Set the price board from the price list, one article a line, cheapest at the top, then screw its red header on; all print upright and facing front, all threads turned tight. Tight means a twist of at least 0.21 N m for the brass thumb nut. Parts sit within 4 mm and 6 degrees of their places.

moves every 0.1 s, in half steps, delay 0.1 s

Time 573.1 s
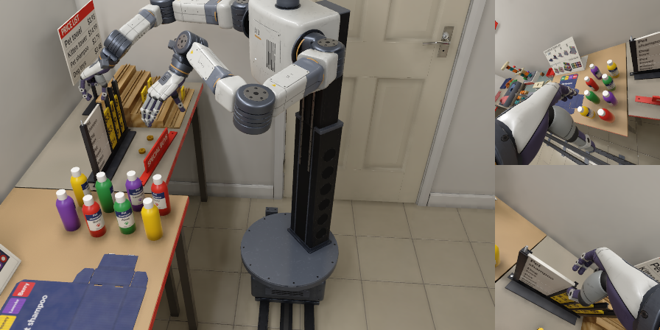C538 R361695610495600500400495507035t515522624i524572625m506572625r490540566l478539560e417644685 L433677544500600500586500552096t515512623i521394624m504394625r487393622l472396602e500641487

R535498609
R536498611501502498500
R536496611
R536496611
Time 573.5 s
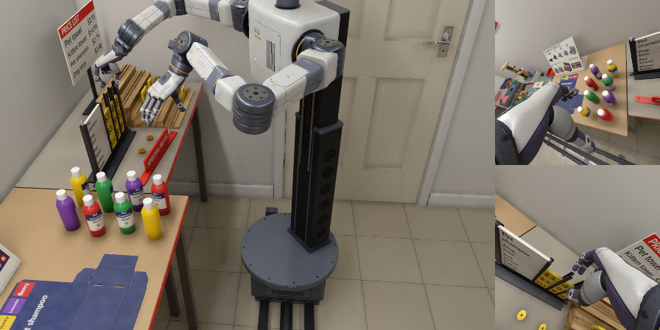C538 R368694632496600500400496507035t515522624i524572625m506572625r490540566l478539560e429643704 L433677544500600500586500552096t515512623i521394624m504394625r487393622l472396602e500641487

R534496611500500498500
R535500609
R535508609
R534526603501502498500
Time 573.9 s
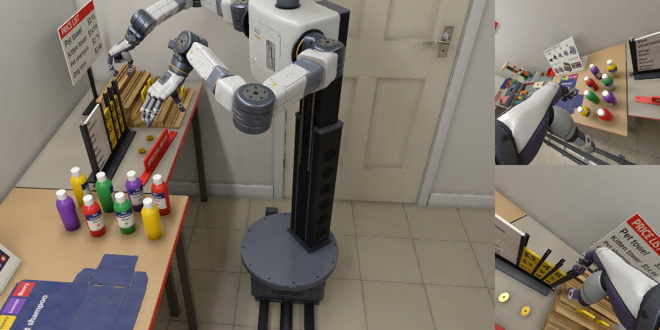C538 R375694654497600500400497507035t515522624i524572625m506572625r490540566l478539560e446641720 L433677544500600500586500552096t515512623i521394624m504394625r487393622l472396602e500641487

R531544599e583492545
R530554596e579494536
R531556597e580494531
R531556597500500498500
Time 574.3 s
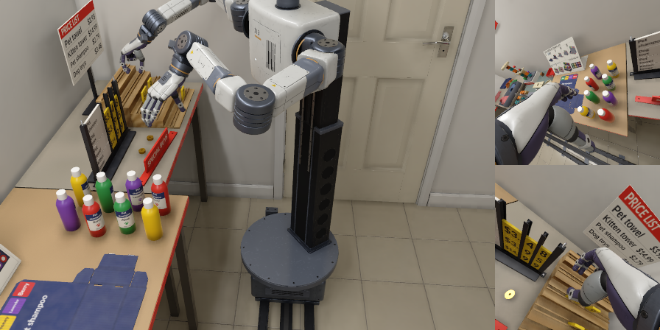C538 R382702674498600500400498508035t515522624i524572625m506572625r490540566l478539560e463639729 L433677544500600500586500552096t515512623i521394624m504394625r487393622l472396602e500641487

R533556597
R531556597500502498500
R531556597
R531554597
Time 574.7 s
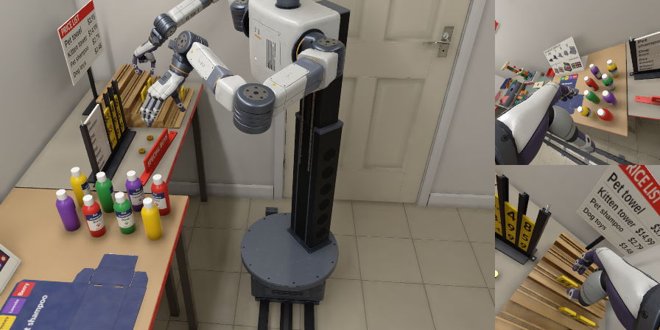C538 R388714693499600500400499509035t515522624i524572625m506572625r490540566l478539560e477636734 L433677544500600500586500552096t515512623i521394624m504394625r487393622l472396602e500641487

R531556597e538492505
R533554597e530494503
R533556597500502498500e523492502
R530554596
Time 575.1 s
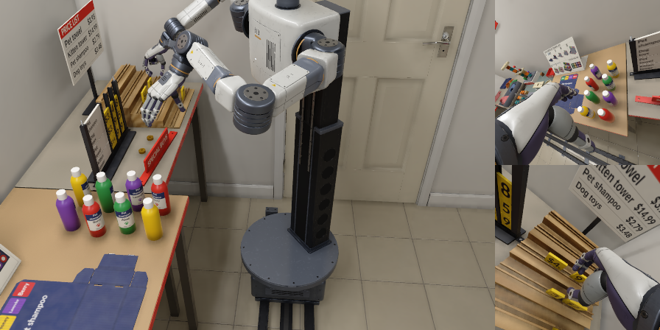C538 R394725713499600500400499509035t515522624i524572625m506572625r490540566l478539560e485634735 L433677544500600500586500552096t515512623i521394624m504394625r487393622l472396602e500641487

R529558590
R521558567
R512554538502500500500
R504536516
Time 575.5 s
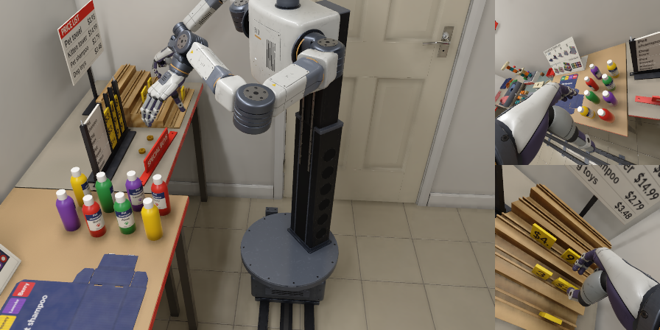C538 R399736728500600499400500510035t515522624i524572625m506572625r490540566l478539560e485632735 L433677544500600500586500552096t515512623i521394624m504394625r487393622l472396602e500641487

hold
hold
hold
hold
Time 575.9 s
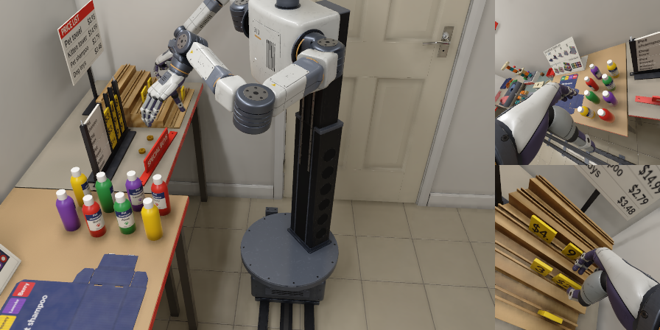C538 R400739729500600500400500510035t515522624i524572625m506572625r490540566l478539560e484635735 L433677544500600500586500552096t515512623i521394624m504394625r487393622l472396602e500641487

R498510500t500504500i500496500m500495500
R499522502
R500532502t500504500i500496500m500495500
R500534500t500504500i500496500m500495500
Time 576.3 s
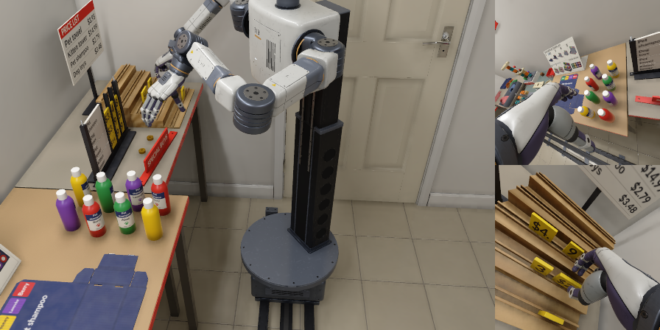C538 R400742730500600500400500510028t515525624i524568625m506568625r490540566l478539560e483637735 L433677544500600500586500552096t515512623i521394624m504394625r487393622l472396602e500641487

R500528500i500496500m500495500
R500520500t500503500i500496500m500495500
Rt499504500i500495500m500495500
Ri500495500m500495500
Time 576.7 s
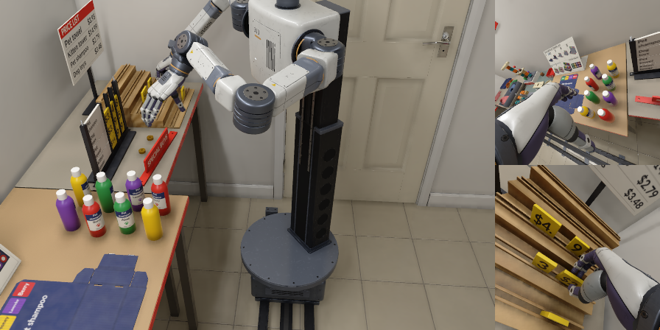C538 R400747730500600500400500510019t516529624i524563625m506562625r490540566l478539560e483641735 L433677544500600500586500552096t515512623i521394624m504394625r487393622l472396602e500641487

Rt500504500i500495500m500495500
Rt500504500i500495500m500495500
Rt500504500i500495500m500495500
Rt500504500i500495500m500495500
